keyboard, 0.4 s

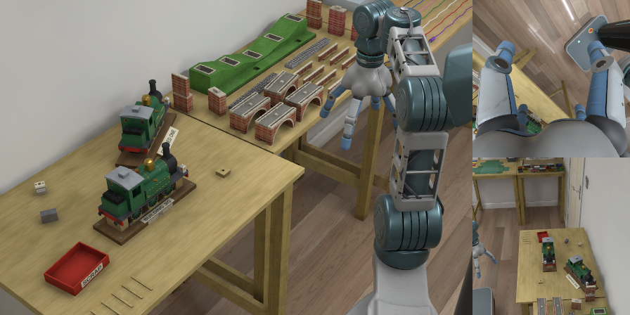R 283 845 1245, 0 100 0, -51 0 -86, 160, tips 0 -93 158, 93 0 158, 0 93 158, -93 0 158. Base. Camera 1121, 0 60 80, 100 1 0

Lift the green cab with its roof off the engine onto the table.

B 9 0 -0.1
